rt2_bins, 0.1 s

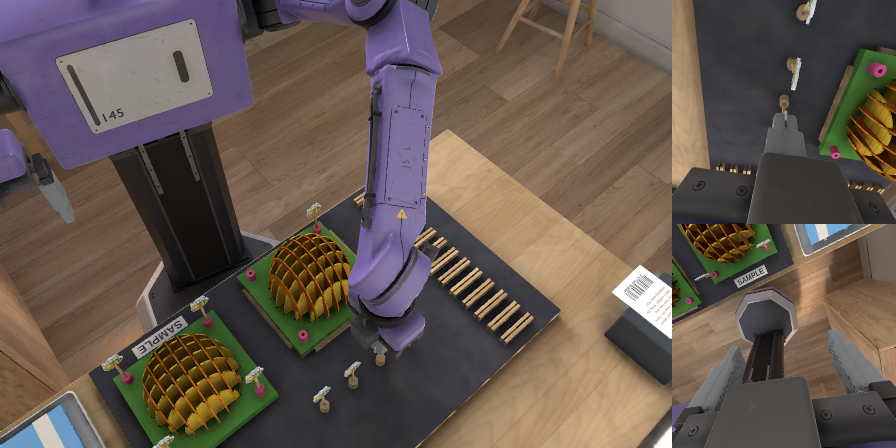R 340 -199 302, 0 0 -100, 0 -100 0, 94. L 596 166 102, -1 3 -100, -97 -24 0, 1. Base. Camera 847 -24 847, -51 24 -82, 44 90 -1

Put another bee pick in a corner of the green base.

0 128 128 128 128 128 128 0 128 128 132 128 128 128 255 128 128 128
